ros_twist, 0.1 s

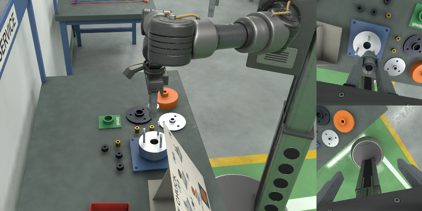R 298 -100 411, 0 0 -100, 0 -100 0, 110. L 402 346 237, 0 0 -100, 42 -91 0, 26. Base. Camera 130 1256 957, 21 -76 -61, -96 -29 3

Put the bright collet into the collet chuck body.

right_twist: {linear: {x: 0.000, y: 0.000, z: 0.000}, angular: {x: 0.00, y: 0.00, z: 0.00}}
right_gripper: {position: 0.110}
left_twist: {linear: {x: -0.007, y: 0.004, z: -0.235}, angular: {x: 0.00, y: 0.00, z: 0.00}}
left_gripper: {position: 0.000}
cmd_vel: {linear: {x: 0.000, y: 0.000}, angular: {z: 0.00}}
